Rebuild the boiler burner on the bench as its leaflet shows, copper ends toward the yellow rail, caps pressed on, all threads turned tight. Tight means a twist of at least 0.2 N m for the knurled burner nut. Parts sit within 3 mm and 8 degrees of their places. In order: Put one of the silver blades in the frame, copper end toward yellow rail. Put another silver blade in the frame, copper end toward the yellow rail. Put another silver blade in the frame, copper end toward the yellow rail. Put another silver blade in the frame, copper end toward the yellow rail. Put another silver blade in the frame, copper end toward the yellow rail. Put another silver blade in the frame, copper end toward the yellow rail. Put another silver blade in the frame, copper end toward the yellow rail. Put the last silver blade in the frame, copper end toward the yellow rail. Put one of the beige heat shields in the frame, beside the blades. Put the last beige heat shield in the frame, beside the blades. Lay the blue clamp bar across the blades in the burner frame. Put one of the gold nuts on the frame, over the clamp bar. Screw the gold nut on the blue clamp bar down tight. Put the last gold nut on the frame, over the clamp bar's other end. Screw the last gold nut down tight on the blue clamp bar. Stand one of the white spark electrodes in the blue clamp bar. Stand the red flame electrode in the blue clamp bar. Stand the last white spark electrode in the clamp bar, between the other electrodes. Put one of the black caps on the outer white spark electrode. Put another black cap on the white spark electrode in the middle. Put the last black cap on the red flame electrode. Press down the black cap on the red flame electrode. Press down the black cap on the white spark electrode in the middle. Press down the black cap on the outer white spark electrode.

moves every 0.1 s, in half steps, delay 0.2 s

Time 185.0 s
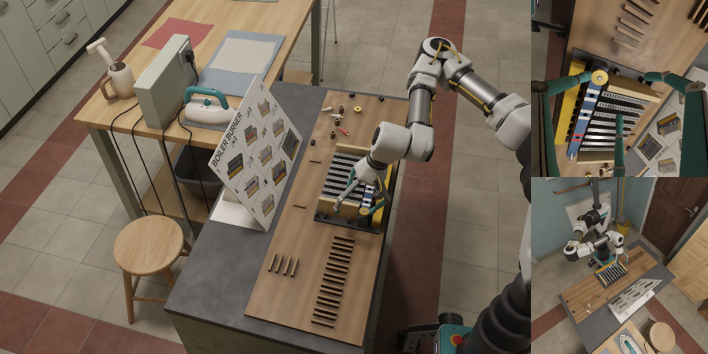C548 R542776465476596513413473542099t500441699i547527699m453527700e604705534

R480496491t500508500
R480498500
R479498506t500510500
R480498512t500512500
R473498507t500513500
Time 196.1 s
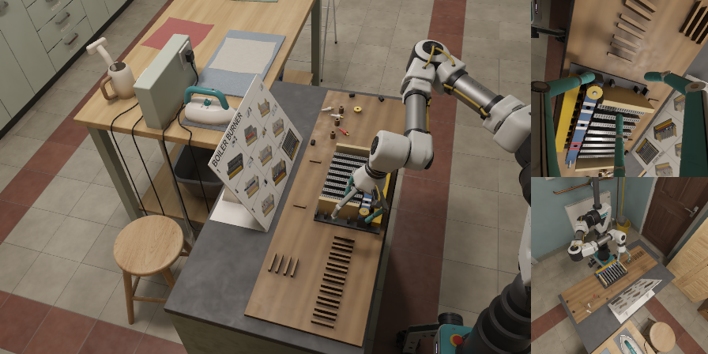C548 R540776459476596512414473543096t500446699i547527699m453527700e599705531

hold
hold
hold
R508500497497498494500t500506500i495497500m505498499
R511502496496496489500t500511500i490494500m509495499
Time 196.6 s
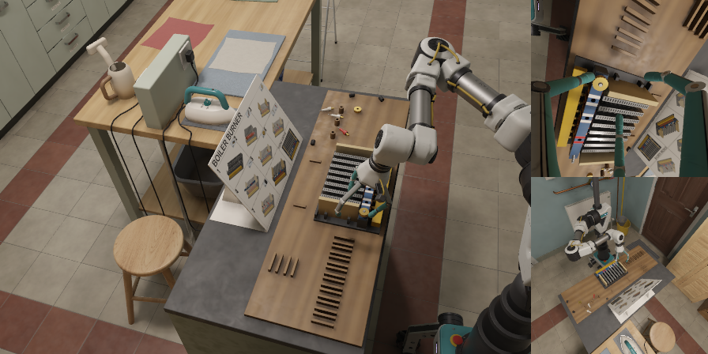C548 R543775462476596512414473543096t500445699i547527699m453527700e603704533

R514502497493496485500t500512500i489494500m510494500
R515502495493494483500t500512500i489494500m510494500
R515502495493494483500t500512500i490494500m510494500
R515504495493494483500t500512500i490494500m510494500
R515504495493494483500t500512500i490494500m510494500
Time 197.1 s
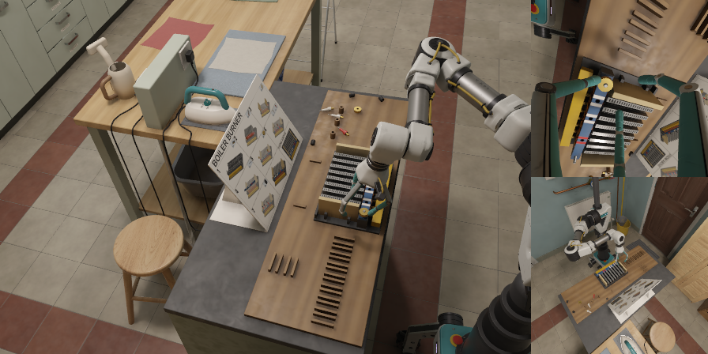C548 R545775461484598508410482541066t500461699i534520699m465520699e604705534

R515504495493494483500t500505500i490495500m510494500
R515504495493494483500t500505500i496498500m504498500
R515504495493496485500t500504500i496498500m504498500e505502503
R511506496494496489500t500504499i497498499m503498499e504500501
R508510497t500507498i491495498m509495498
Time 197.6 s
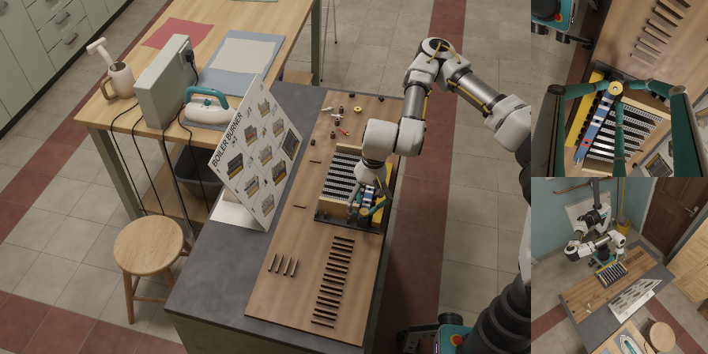C548 R549777460496600502407496537037t500474699i521512699m478513699e604705534

R504514497t500501500i500500501m500500501
R502516498t500503500i497498500m503498500
Rt500497501i504502501m497502501
R502504498
Rt500497501
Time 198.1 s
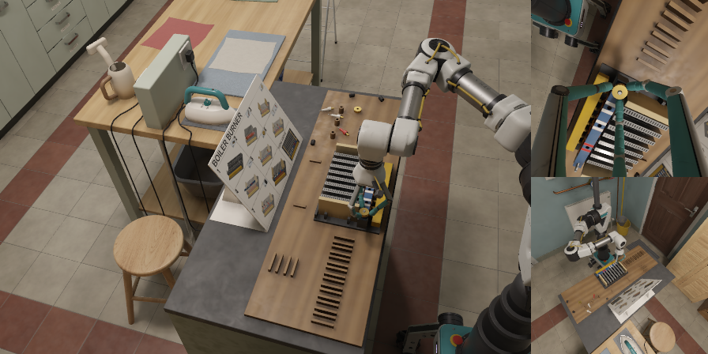C548 R551780460500600500407500536027t500480699i517510699m482510699e604706534

hold
hold
Rt500505500i497498500m504498500
hold
Rt500505500i496498501
Rt500505500i496498500m504498500
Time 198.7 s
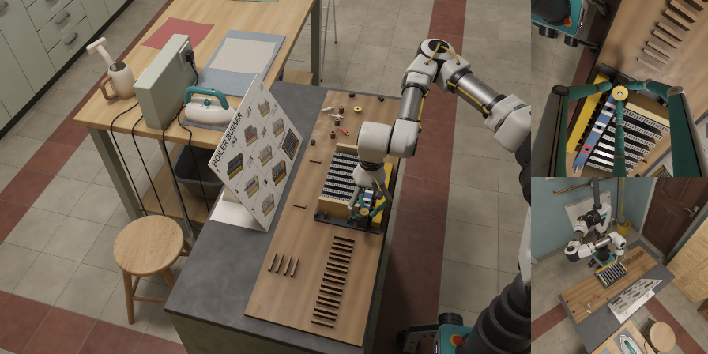C548 R551780460500600500407500536026t500481700i517510699m483510699e604706534

Ri496498500m499500500
Rt500504498i494497498m505497498
Rt500512495i484491494m516491494
Rt500516494i480488492m521488492
Rt500515495m519489493
Rm519490493
Ri481489492m518491493
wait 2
R502498498500514500500
R502498498500528500500
R502498498500538500500
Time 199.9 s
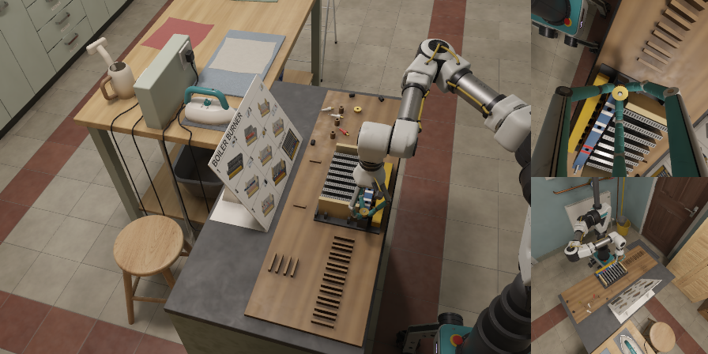C548 R551781460500600500407500538020t500484699i515508699m485508699e604706534

R499496496502540500500
R499496496502542500500t500517494i476489490m519487492
R499496496500542500500t500519493i472489489m521485491
R500498498500542500500t500521492i470489487m523482489
R502498498500540500500t500517494i474493490m519482491
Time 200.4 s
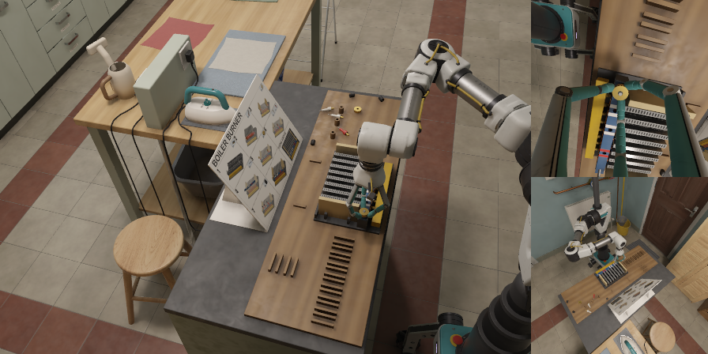C548 R551781460500600500422500563020t500484699i516505699m487511699e604706534

R502496498500538500500t500515495i477496492m515482492
R500496498500538500500t500517495i473496491m517479491e507496505
R502496500500536502500t500519493i470496489m519476489
R502496500500534502500t500520493i468497488m520474488
R502496500502524500500i468499488m519473488
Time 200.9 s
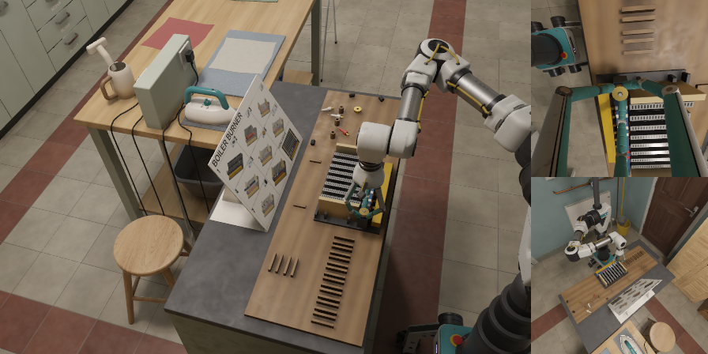C548 R550781460500600500441501581019t500485698i516503699m488513699e604706534

R502496500500514500500i467500488m518472488
hold
Ri466502488m517470488
hold
R502498498500500500500t501520493i466503488m516469488
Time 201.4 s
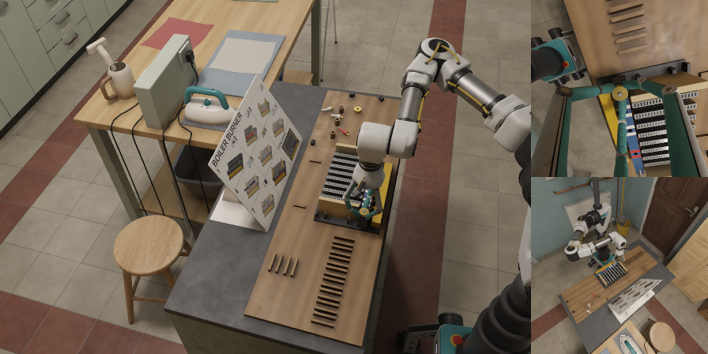C548 R550781460500600500452500588019t500485698i516503698m488513699e604706534

Rt501520493i466504488m516468488
hold
hold
hold
Rt500511497i482500495m511483494
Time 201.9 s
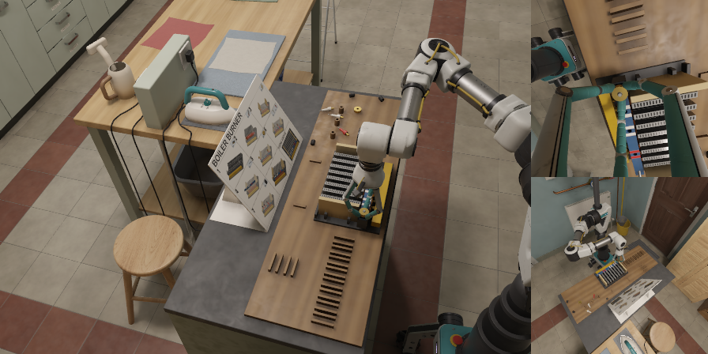C548 R550781460500600499451500587019t500485698i515504698m487512699e604706534

Rt500501500i498500500m501498500
Rt500499500i501501500m499501500
Rt500499500i501502500
Rt500498500i501502500m498500500
Rt500498500i501502500m497500500
Rt500497500i501503500m497501500
hold
Ri501501500
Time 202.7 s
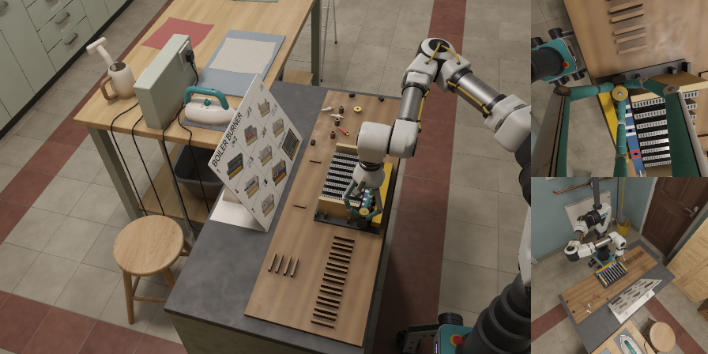C548 R550781460500600499452501588027t500481699i519505699m484514699e604706534

Rt500499500i501502500m499499500
Rt500498500i501503500m499498500
Ri500504500m498498500
hold
Rm499499500
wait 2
R502482498t500495500i504503500m496502500
R502466502
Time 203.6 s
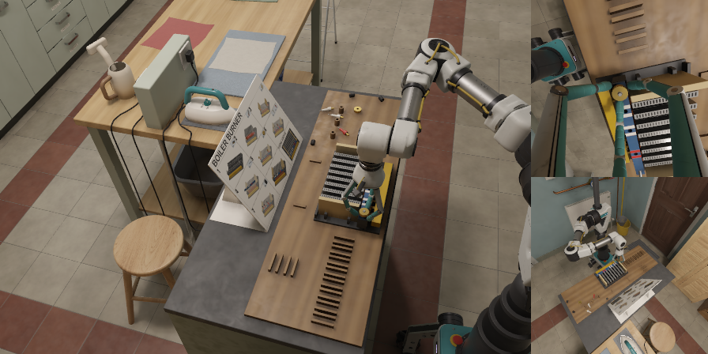C548 R550781460500600499452501588032t500478699i520511699m481512699e604706534

R504446520
R508440545500498500500
R512450585500496500500
R515470615500494500500
R517486637502492500500e604518546
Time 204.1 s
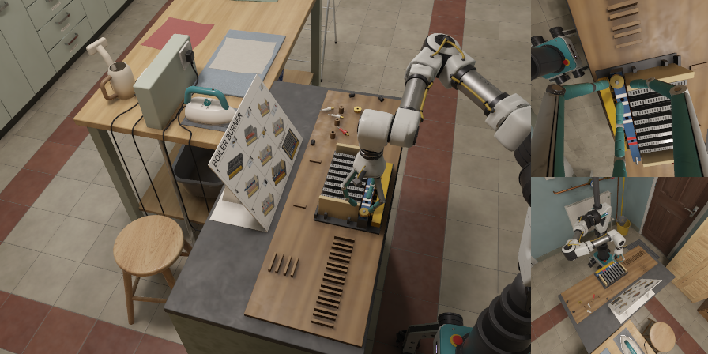C548 R551771467500600499451500587041t500473699i524514699m477514699e610703537

R518494645502490500500e606522544
R519496647502488500500e602522536
R518498645502488500500
R518498645502486500500
R516498645502486500500
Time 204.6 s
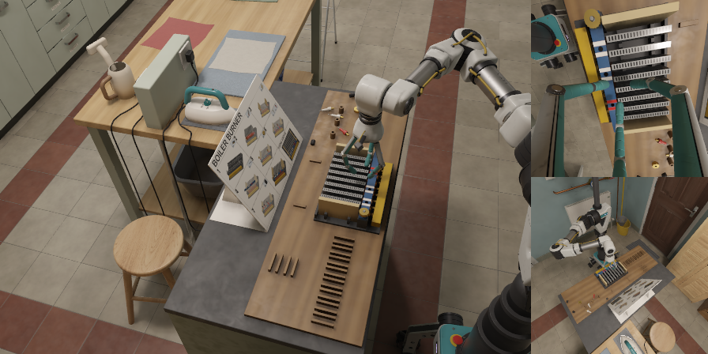C548 R555770498500600499445501583041t500473699i524514699m477514699e632707546

R517496647502486500500
R518496645502486500500
R518496645502484500500
R518496645502484500500
R516496645502484502500
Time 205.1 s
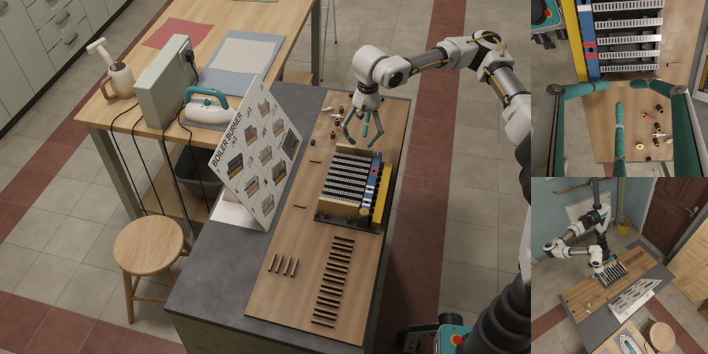C548 R558770530500600499436501577041t500473699i524514699m477514699e647712549

R519498647504486501500
R518498645504486499500e514500501
R519496647502486500500
R516496645502486500500
R518502643502488502500
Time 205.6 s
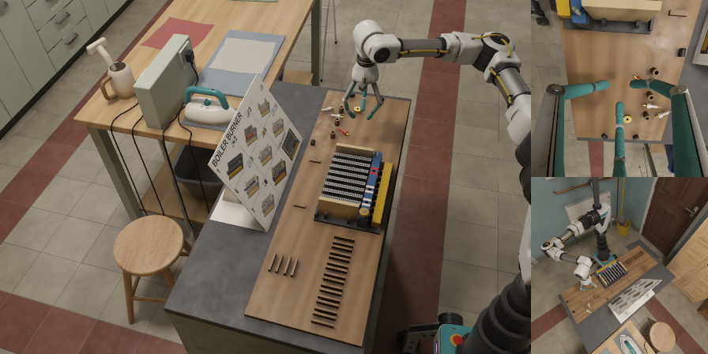C548 R561770562500600499428501569041t500473699i524514699m477514699e651713549

R516522629504490501500
R514546611504492501500
R511568571504492499500
R507578537
R502568512
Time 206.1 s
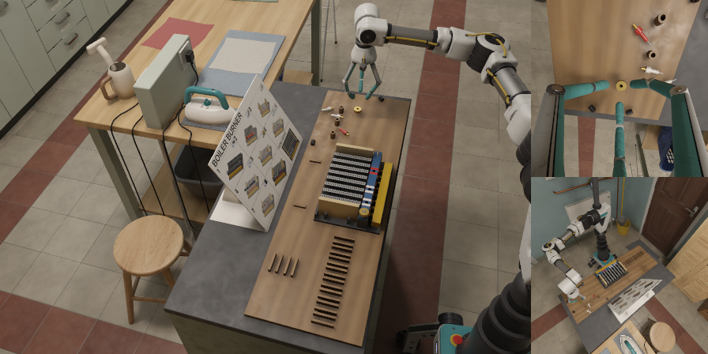C548 R564777589500600499423501563041t500473699i524514699m477514699e648714549

R502552502e498504502
R502530498
R501512496500500502500
hold
hold
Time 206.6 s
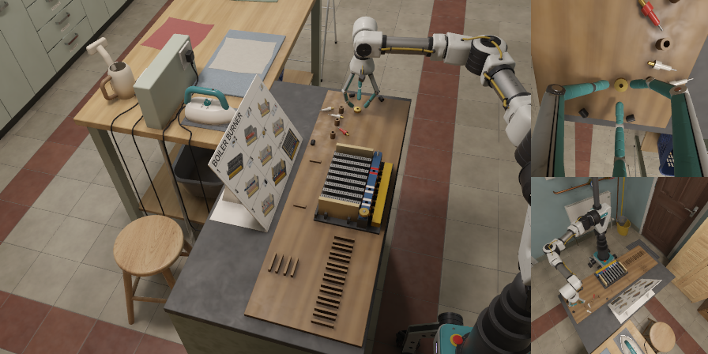C548 R564788591500600500422500563041t500473699i524514699m477514699e648716549

hold
hold
R499510496
R497522494
R497534494
R499534494
